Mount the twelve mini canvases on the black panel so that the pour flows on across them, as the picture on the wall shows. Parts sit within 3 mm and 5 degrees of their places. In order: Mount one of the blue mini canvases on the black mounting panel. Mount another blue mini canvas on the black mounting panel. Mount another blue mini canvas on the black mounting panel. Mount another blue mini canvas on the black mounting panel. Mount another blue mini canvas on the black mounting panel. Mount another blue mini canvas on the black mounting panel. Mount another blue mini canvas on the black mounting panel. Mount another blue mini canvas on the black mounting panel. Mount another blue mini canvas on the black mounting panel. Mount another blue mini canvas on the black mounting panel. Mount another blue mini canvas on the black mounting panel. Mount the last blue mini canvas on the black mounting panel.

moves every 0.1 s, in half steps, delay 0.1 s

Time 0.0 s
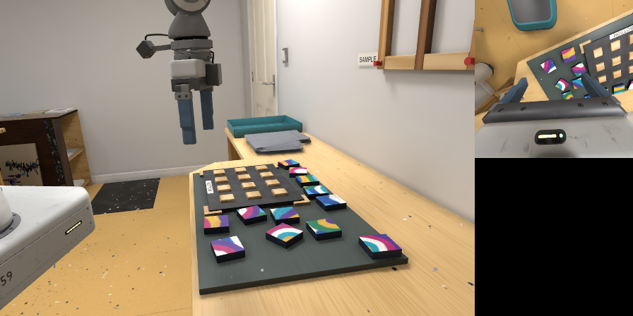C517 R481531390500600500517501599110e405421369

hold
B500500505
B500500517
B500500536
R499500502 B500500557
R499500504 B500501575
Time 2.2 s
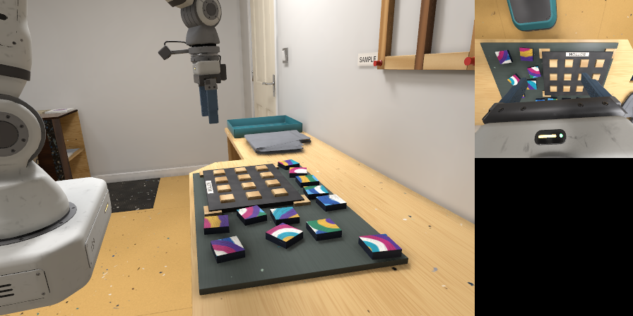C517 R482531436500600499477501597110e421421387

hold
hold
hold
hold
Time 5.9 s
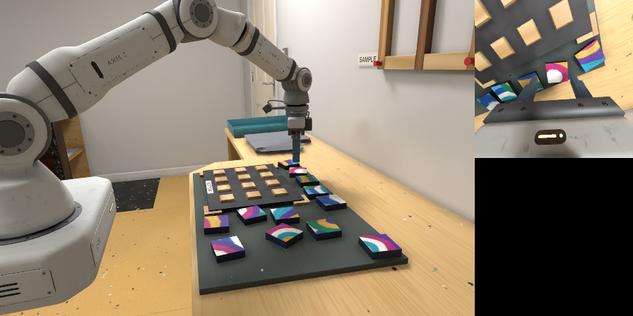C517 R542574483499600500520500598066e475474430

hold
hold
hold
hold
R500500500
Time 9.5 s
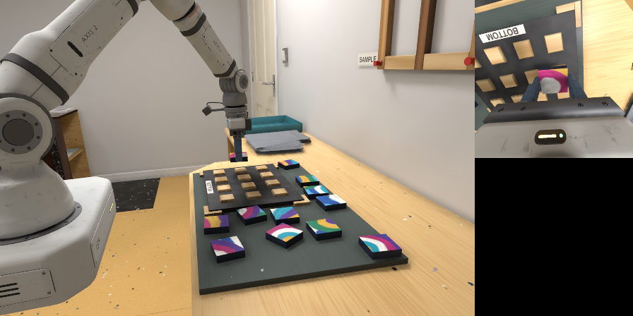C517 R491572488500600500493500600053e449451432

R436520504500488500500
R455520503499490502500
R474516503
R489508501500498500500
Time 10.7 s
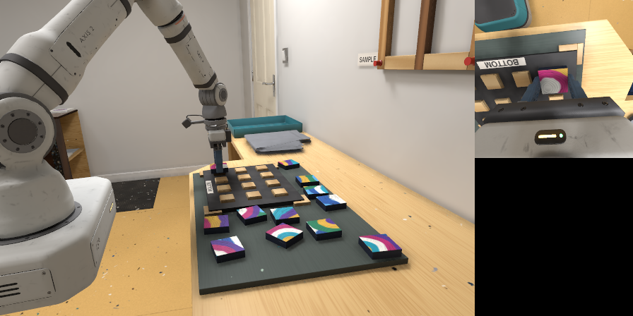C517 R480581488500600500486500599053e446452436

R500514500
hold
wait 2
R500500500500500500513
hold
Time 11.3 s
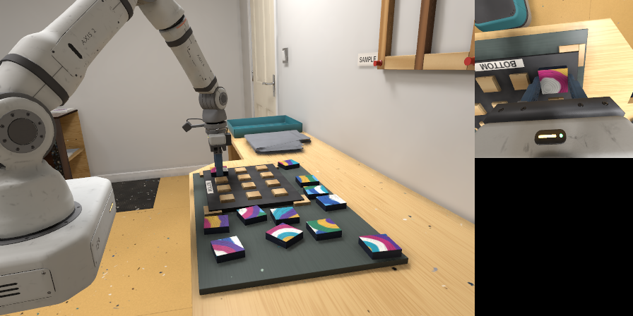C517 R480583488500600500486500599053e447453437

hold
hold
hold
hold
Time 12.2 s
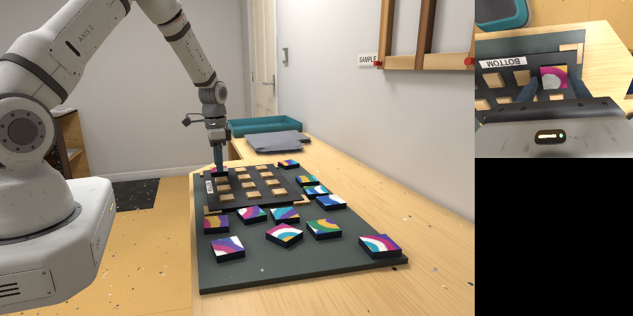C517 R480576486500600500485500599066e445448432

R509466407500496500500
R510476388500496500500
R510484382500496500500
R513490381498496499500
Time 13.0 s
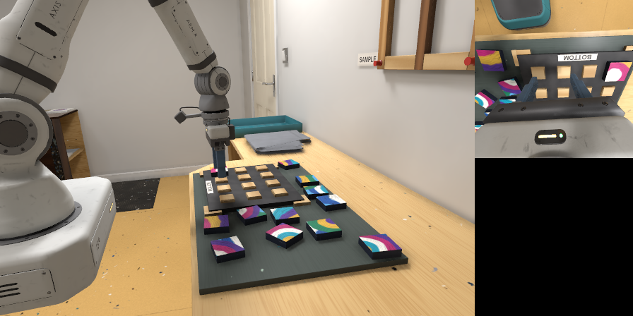C517 R484568443500600500479500598066e444433408

R512506383498496499500
R513508381498494499500
R513510381
R513514381498496499500
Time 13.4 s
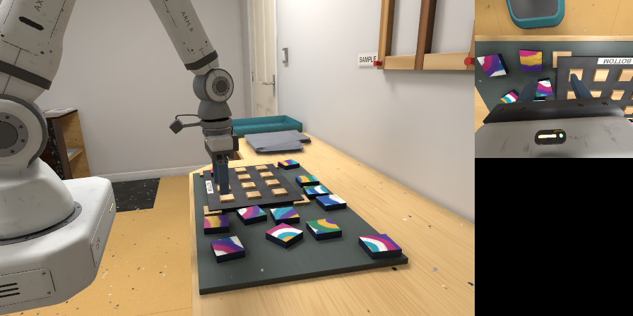C517 R486569418500600500476500597066e445429395

R513518381498496499500
R512520391498496499500
R511520407498496499500
R509522428498496499500
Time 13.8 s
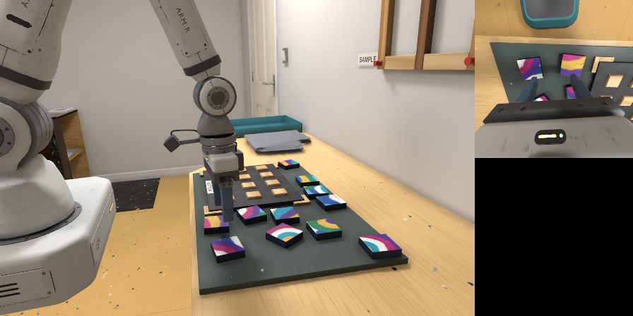C517 R488573391500600500473500596066e451430382

R507520448498496499500
R505514470
R502506488
hold
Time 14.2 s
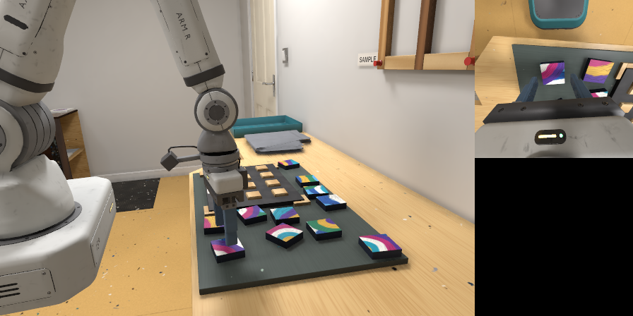C517 R489577381500600500471500596066e454431378

hold
hold
R501514502
R501528502500502500500
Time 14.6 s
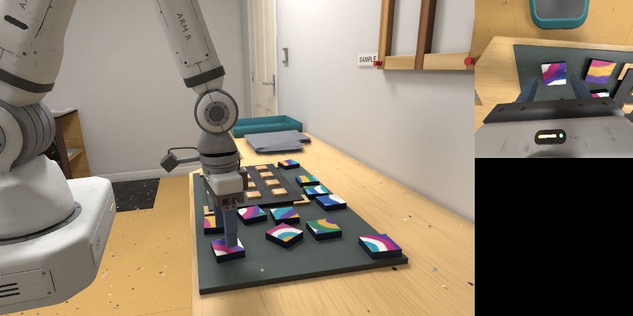C517 R489577381501600500471501596066e456432378

R502534501
R500530500
R498524499
R500516500
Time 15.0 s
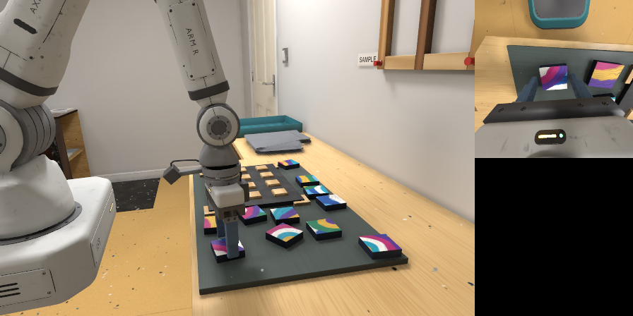C517 R490583381500600500472500596066e461435379

R500508500
hold
hold
hold
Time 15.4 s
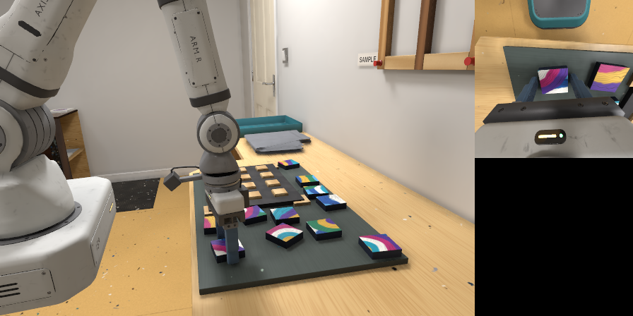C517 R489586381500600500472500596066e463437379

R500498500500500500479
hold
R500500500
hold
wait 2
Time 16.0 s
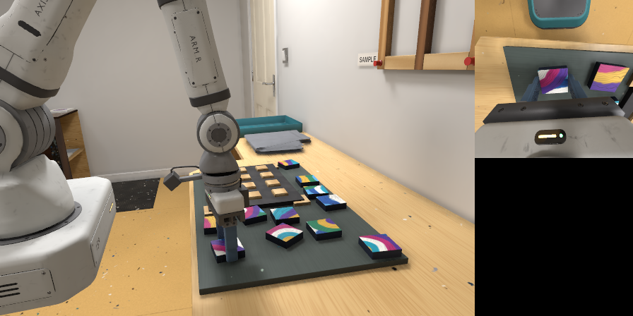C517 R489585381500600500472500596054e463437379

R500490500
R500470500
R500452513500492500500
R504442535500478500500
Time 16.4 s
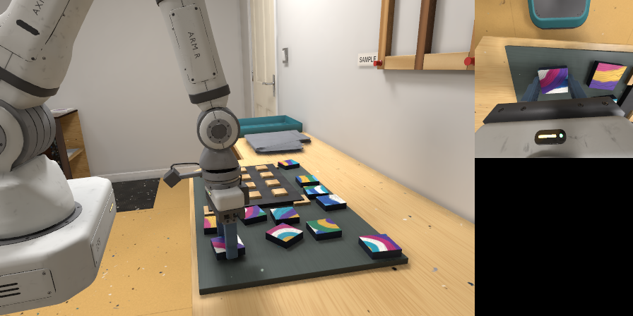C517 R490581382500600500471500596053e457433379

R511444568500460500500
R516454601500446500500
R520468623499438502500
R521482632501434502500
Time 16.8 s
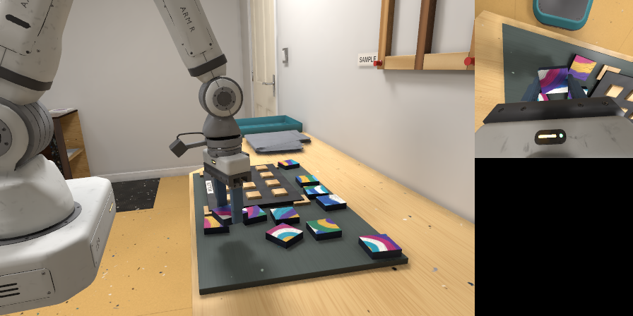C517 R492571398501600499442501582053e449430388

R521492632502434501500
R521498634502436501500
R522504634502434501500
R522514634502434501500
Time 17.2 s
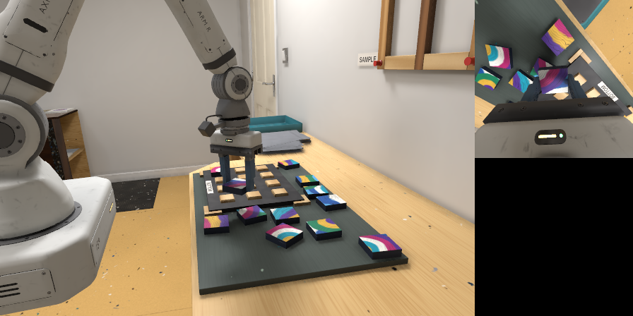C517 R497569426500600499411500545053e451434402

R520520623502436501500
R517524605500438500500
R514526579501448498500
R511526553502462499500
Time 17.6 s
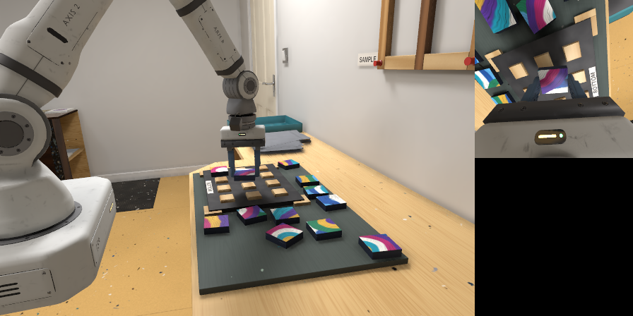C517 R501572448500600499400500505053e455441413

R505518531502476501500
R503508511
hold
R501500498
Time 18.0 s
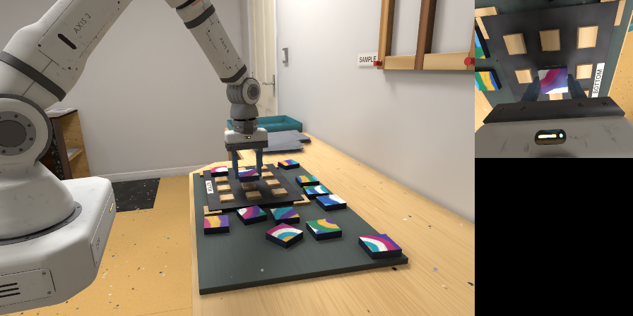C517 R503576456500600499401500485053e457445418

hold
R500506500
R499520498
R499526498
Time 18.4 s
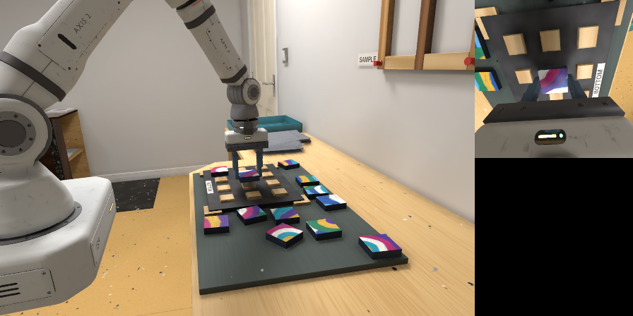C517 R503577456500600500401500486053e457446418

R501524498
R500518500
R500514500
R500512500
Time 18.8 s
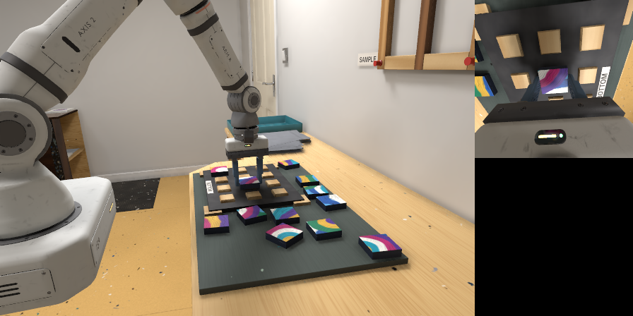C517 R503582456500600500401500486053e460449420

hold
hold
R500500500
hold
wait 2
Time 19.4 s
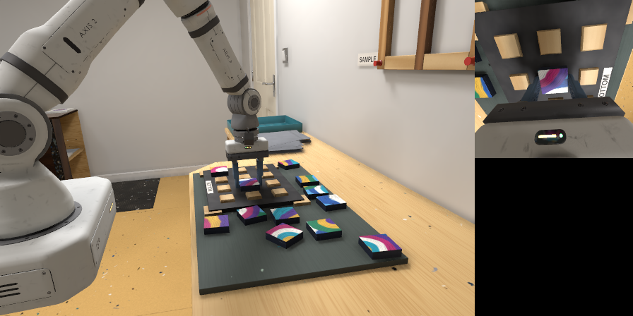C517 R503583456500600500401500486053e460449420

R500500500500500500513
hold
hold
hold
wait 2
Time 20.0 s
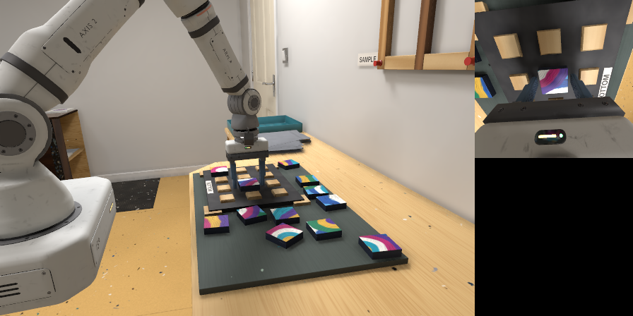C517 R503583456500600500401500486066e460449420

R500492500
R500476500
R505460491
R516450474
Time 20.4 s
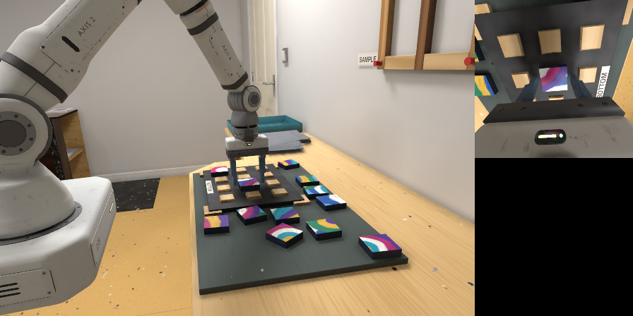C517 R503580456500600500401500486066e459448419

R536452450500502500500
R555462427
R567472409500504500500
R571482402
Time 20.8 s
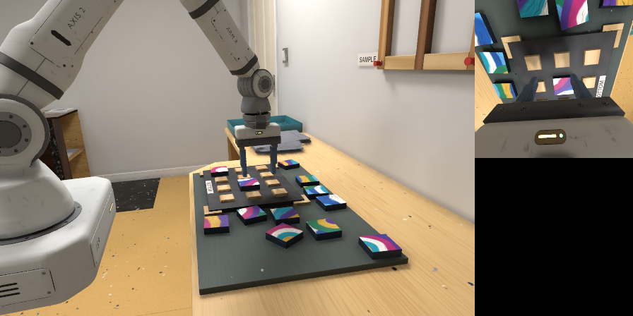C517 R512571444500600500401500487066e459442411

R574488401
R574494401498504499500
R574498399
R574502399
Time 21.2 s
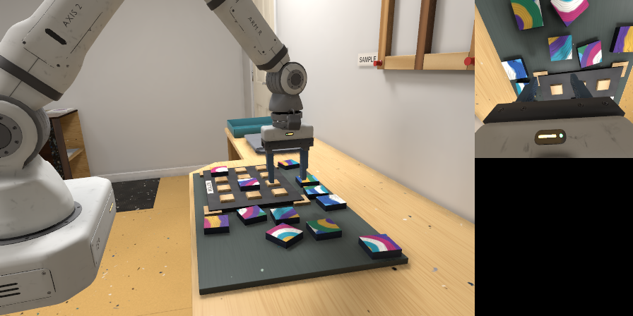C517 R527568422500600500401500490066e465442399

R574504401501502498500
R574508401501504498500
R574512401498504499500
R574516401498504499500
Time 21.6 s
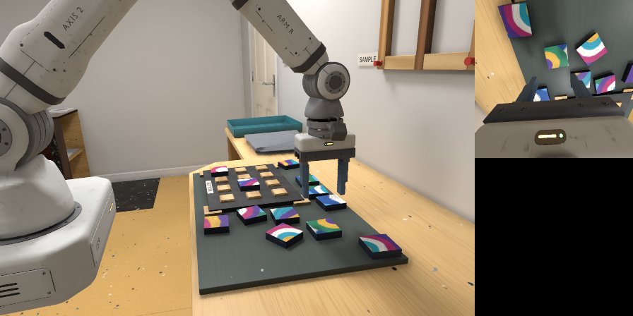C517 R543570400500600500400500491066e474447389

R569518408
R560520420501502498500
R546520437
R532520455498502499500
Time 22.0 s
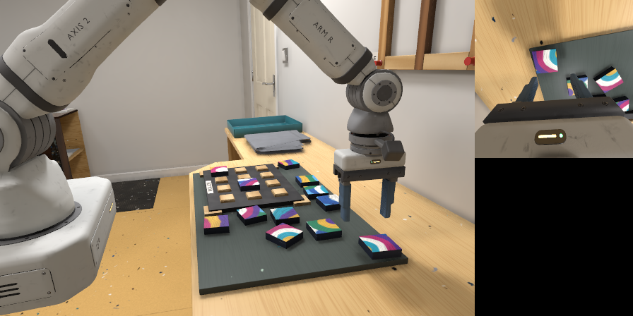C517 R557574380500600501400500493066e484457377

R521516473498502499500
R510508488
hold
hold
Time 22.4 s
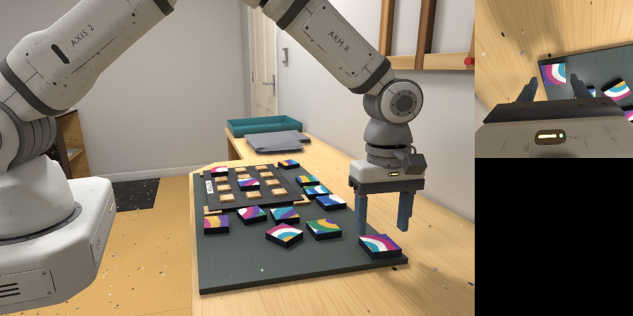C517 R560577376500600500400500494066e487460375

hold
R499518502500498500500
R499534504500496500500
R499540504
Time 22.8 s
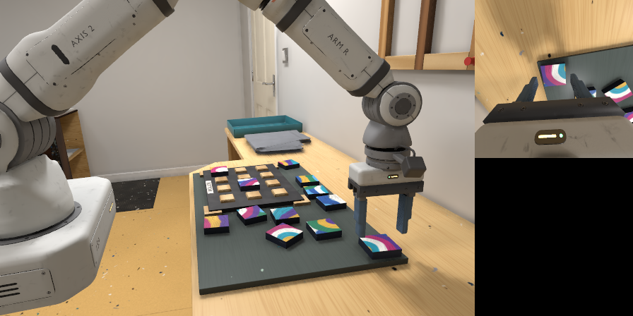C517 R560579377500600500400500493066e487460375

R499534502
R500524500
R500514500
R500508500
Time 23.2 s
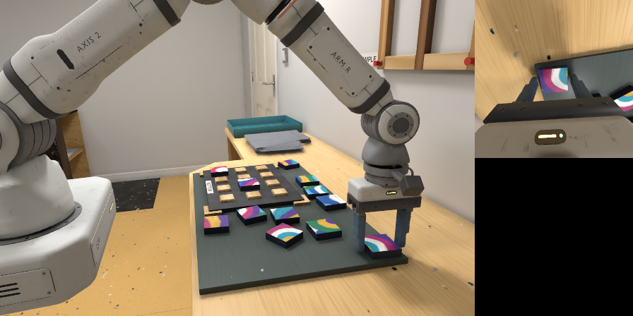C517 R560586377500600500400500492066e490465376

hold
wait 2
R498498499500500500479
hold
hold
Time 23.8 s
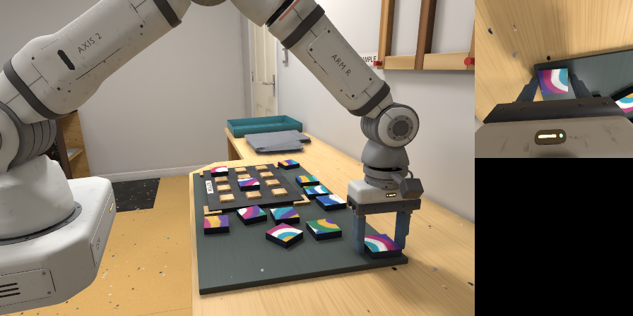C517 R560586377500600500400500492066e490465376

hold
hold
hold
R500490500
